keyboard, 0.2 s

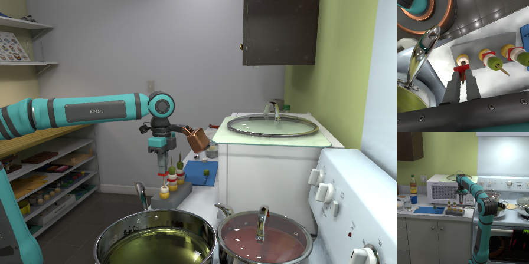R -125 348 923, 0 100 0, 36 0 93, 12. Base. Camera 491, 0 23 97, 100 2 0

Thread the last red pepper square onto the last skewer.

> f20
